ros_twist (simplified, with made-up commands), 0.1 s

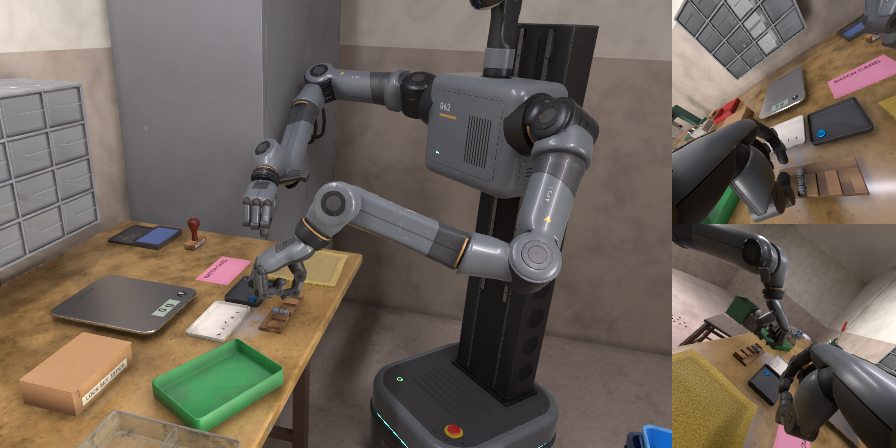R 573 -118 81, 21 30 -93, 54 76 37, 0, tips 17 39 107, 24 51 108, 6 44 68, -13 41 61. L 630 91 47, 1 0 -100, -94 35 0, 2, tips 17 -33 108, 25 -60 109, 6 -44 75, -13 -40 67. Camera 971 878 531, -47 -80 -36, -87 49 4

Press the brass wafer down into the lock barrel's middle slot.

right_twist: {linear: {x: 0.000, y: 0.000, z: 0.000}, angular: {x: 0.00, y: 0.00, z: 0.00}}
right_gripper: {position: 0.000}
right_thumb: {thumb_x: 0.000, thumb_y: 0.000, thumb_z: 0.000}
right_index: {index_x: 0.000, index_y: 0.000, index_z: 0.000}
right_middle: {middle_x: 0.000, middle_y: 0.000, middle_z: 0.000}
right_ring: {ring_x: 0.000, ring_y: 0.000, ring_z: 0.000}
left_twist: {linear: {x: -0.026, y: -0.004, z: -0.012}, angular: {x: 0.00, y: 0.00, z: 0.00}}
left_gripper: {position: 0.000}
left_thumb: {thumb_x: 0.000, thumb_y: 0.000, thumb_z: 0.000}
left_index: {index_x: 0.001, index_y: 0.017, index_z: -0.006}
left_middle: {middle_x: 0.000, middle_y: -0.005, middle_z: -0.009}
left_ring: {ring_x: 0.000, ring_y: 0.000, ring_z: 0.000}
